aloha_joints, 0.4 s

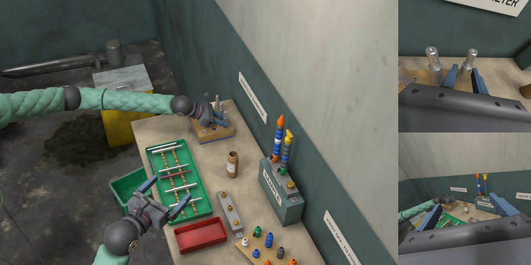R joints 40 30 -26 122 -119 48 -1, 768 -45 422, 57 82 -7, 82 -57 2, 110. L joints 31 52 -29 84 -145 34 25, 962 587 78, 88 2 -47, 2 -100 1, 32. Torso joints 678. Base. Camera 861 -854 1459, -1 71 -71, 100 -1 -2
[0.541, 0.914, -0.507, 1.474, -2.524, 0.594, 0.445, 0.29, 0.700, 0.531, -0.450, 2.133, -2.073, 0.841, -0.019, 1.00, 0.678, 0.000, 0.000, 0.000]

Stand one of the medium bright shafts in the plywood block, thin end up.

[0.482, 0.966, -0.472, 1.596, -2.540, 0.665, 0.518, 0.29, 0.701, 0.531, -0.449, 2.134, -2.073, 0.842, -0.017, 1.00, 0.677, 0.000, 0.000, 0.000]
